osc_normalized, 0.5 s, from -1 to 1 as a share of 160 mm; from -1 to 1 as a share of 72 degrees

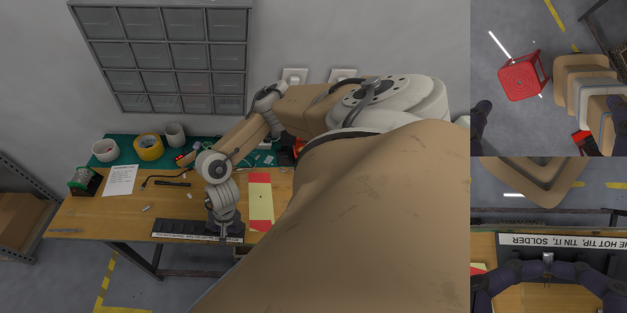R 230 -255 14, 0 0 -100, 85 52 0, 6, tips 0 -12 130, 0 10 131. L 279 285 339, 0 0 -100, 0 -100 0, 126, tips 0 75 146, 0 -74 147. Base. Head -55 50. Camera 61 -63 689, 37 -53 -77, -82 -57 0

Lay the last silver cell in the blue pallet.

[0.001, 0.002, 0.064, 0.000, 0.000, 0.000, 1.00, 0.000, 0.000, 0.000, 0.000, 0.000, 0.000, 0.000, 0.000, 0.000, 0.000, 0.000, 0.000, -1.00, 0.000, 0.000, 0.000, 0.000, 0.000, 0.000, 0.000, 0.000, 0.000, 0.000, 0.000]
